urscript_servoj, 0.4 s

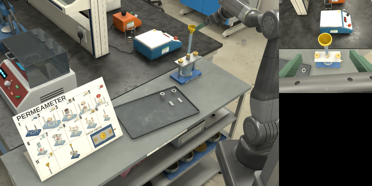R joints -12 19 74 26 49 141, 632 133 373, 54 45 -71, 64 -77 0, 110. Torso joints 478. Base. Camera -779 572 1140, 76 -6 -65, -7 -100 1
servoj([-0.2008, 0.3324, 1.2910, 0.4593, 0.8579, 2.4638])
rq_move(0)
set_torso([0.478])
set_base([0.000, 0.000, 0.0000])

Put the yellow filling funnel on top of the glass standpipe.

servoj([-0.1515, 0.2555, 1.3583, 0.4879, 0.8918, 2.4138])
set_base([0.000, 0.000, -0.0001])
